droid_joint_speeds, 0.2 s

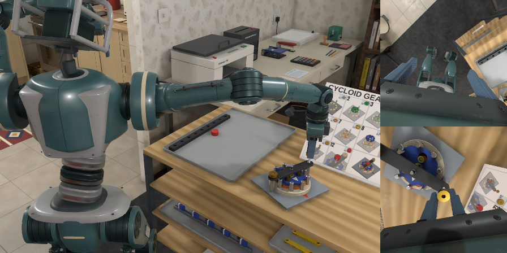R joints 53 123 -86 72 -62 72 -132, 76 -746 111, -1 0 -100, 97 -24 -1, 26. L joints 137 19 -96 93 -45 97 -106, 351 28 372, 0 0 -100, 0 -100 0, 110. Torso joints 357. Base. Camera -986 -373 780, 88 2 -47, 2 -100 -1

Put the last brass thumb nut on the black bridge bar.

[0.05, -0.06, -0.15, 0.00, 0.01, -0.13, 0.00, 1.00, 0.00, 0.00, 0.00, 0.00, 0.00, 0.00, 0.00, 0.00, 0.000, 0.000, 0.000, 0.00]
